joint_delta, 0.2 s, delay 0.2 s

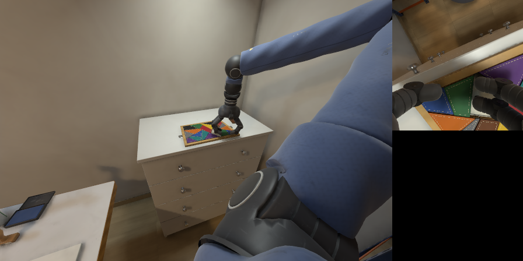R joints 25 129 -34 127 -64 25 83, 374 -676 22, 2 0 -100, 86 50 2, 44, tips 0 -34 159, 15 32 160, -15 33 160. Torso joints 545. Base. Head -51 32. Camera 108 -78 433, 54 -66 -53, -78 -63 0

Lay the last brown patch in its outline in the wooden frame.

R500502504499498505500501t500500500i500500500m500500500 B500500500
